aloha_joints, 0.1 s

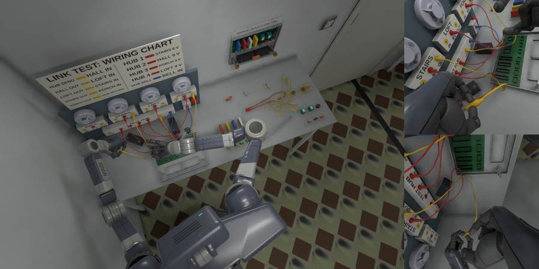R joints 47 91 -100 107 66 -27 -134, 562 -40 302, 80 60 0, -16 22 -96, 16, tips 15 25 124, 15 69 125, 6 44 74, -10 40 66, -22 39 60. L joints 6 71 -25 39 49 -92 -42, 639 96 230, -19 8 -98, -50 85 17, 1, tips 18 -34 106, 19 -55 108, 7 -45 63, -10 -43 56, -22 -42 51. Torso joints 691. Base. Camera 66 -52 1474, 31 -18 -93, -57 -82 -3
[0.096, 1.241, -0.436, 0.680, 0.860, -1.605, -0.734, 0.01, 0.018, -0.034, 0.106, 0.019, -0.055, 0.108, 0.007, -0.045, 0.063, -0.010, -0.043, 0.056, -0.022, -0.042, 0.051, 0.815, 1.584, -1.752, 1.860, 1.155, -0.474, -2.345, 0.17, 0.015, 0.025, 0.124, 0.015, 0.069, 0.125, 0.006, 0.044, 0.074, -0.010, 0.040, 0.066, -0.022, 0.039, 0.060, 0.691, 0.000, 0.000, 0.000]

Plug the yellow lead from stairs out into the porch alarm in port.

[0.023, 1.260, -0.419, 0.647, 0.853, -1.582, -0.615, 0.00, 0.018, -0.046, 0.100, 0.022, -0.041, 0.098, 0.007, -0.044, 0.063, -0.010, -0.043, 0.056, -0.022, -0.042, 0.051, 0.787, 1.531, -1.754, 1.921, 1.036, -0.518, -2.281, 0.17, 0.015, 0.025, 0.124, 0.015, 0.068, 0.125, 0.006, 0.044, 0.074, -0.010, 0.040, 0.067, -0.021, 0.039, 0.060, 0.691, 0.000, 0.000, 0.000]
